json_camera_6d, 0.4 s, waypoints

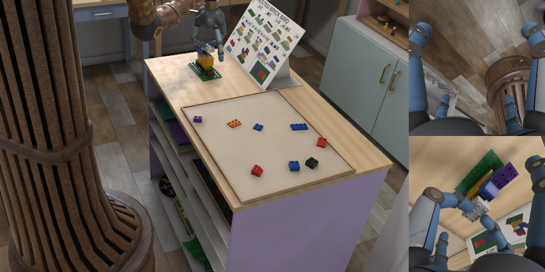R 17 -388 1885, -5 78 62, 89 -24 38, 24, tips 0 -22 163, 115 0 177, 0 22 163, -116 0 177. L -735 -250 2090, -5 78 62, 86 -28 43, 195, tips 0 110 179, 110 0 179, 0 -110 179, -110 0 179. Base. Camera 1787, 5 -78 -62
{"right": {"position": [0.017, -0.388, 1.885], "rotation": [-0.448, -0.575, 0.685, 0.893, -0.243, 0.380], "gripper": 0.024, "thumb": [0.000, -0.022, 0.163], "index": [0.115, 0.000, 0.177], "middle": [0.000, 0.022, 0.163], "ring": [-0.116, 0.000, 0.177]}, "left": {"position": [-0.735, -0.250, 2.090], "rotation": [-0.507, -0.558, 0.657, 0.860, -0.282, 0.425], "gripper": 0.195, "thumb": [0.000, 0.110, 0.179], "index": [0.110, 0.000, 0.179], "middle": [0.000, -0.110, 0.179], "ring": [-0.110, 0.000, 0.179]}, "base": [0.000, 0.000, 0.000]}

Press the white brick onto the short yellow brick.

{"right": {"position": [0.016, -0.373, 1.898], "rotation": [-0.450, -0.575, 0.684, 0.891, -0.242, 0.383], "gripper": 0.010, "thumb": [0.000, -0.005, 0.150], "index": [0.115, 0.000, 0.177], "middle": [0.000, -0.003, 0.144], "ring": [-0.115, 0.000, 0.177]}, "left": {"position": [-0.735, -0.250, 2.090], "rotation": [-0.507, -0.559, 0.656, 0.860, -0.281, 0.426], "gripper": 0.195, "thumb": [0.000, 0.110, 0.179], "index": [0.110, 0.000, 0.179], "middle": [0.000, -0.110, 0.179], "ring": [-0.110, 0.000, 0.179]}, "base": [0.000, 0.000, 0.001]}
